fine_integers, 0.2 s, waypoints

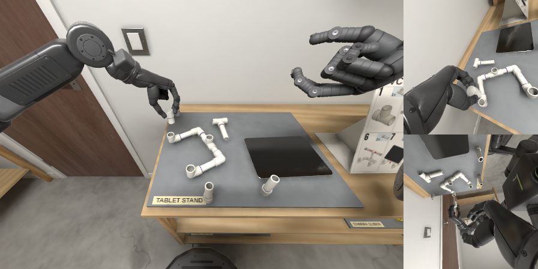R 421 -181 341, 60 80 2, -43 35 -83, 40, tips 15 20 124, 24 74 125, 7 75 125, -10 40 66, -21 40 59. L 520 104 160, -9 -12 -99, -68 73 -3, 19, tips 15 -29 124, 23 -63 125, 6 -64 126, -10 -43 56, -22 -42 51. Base. Head 0 35. Camera 168 0 409, 71 0 -71, 0 -100 0
42080,-18148,34054,-12662,8940,-471,3957,1522,1959,12390,2360,7382,12515,655,7450,12513,-989,4020,6582,-2106,3954,5932,51952,10395,16032,10968,-28039,1211,1914,1543,-2935,12412,2338,-6286,12489,650,-6412,12553,-989,-4290,5563,-2186,-4212,5097,0,0,0,5,6096

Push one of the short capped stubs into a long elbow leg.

42074,-18163,34059,-12656,8937,-477,3969,1536,1892,12364,2357,7381,12498,660,7468,12518,-993,4010,6576,-2078,3952,5934,52438,11603,13015,11300,-28878,320,363,1558,-4382,11993,2230,-5679,12290,615,-5499,12225,-999,-4312,5529,-2120,-4130,5181,1,2,3,-23,6113
